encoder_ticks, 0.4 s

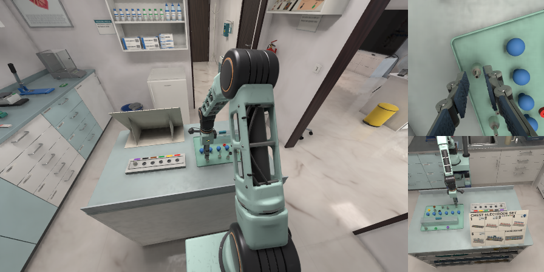R joints 3 37 8 104 -7 40 -80, 518 26 946, 0 0 -100, 100 -2 0, 26. Torso joints 430. Base. Camera 1 121 1572, 72 -11 -68, -16 -99 0
2082,2464,2137,3235,1966,2500,1139,26,430,0,0,2048

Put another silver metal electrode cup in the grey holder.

2089,2467,2134,3237,1962,2497,1134,26,430,0,0,2048
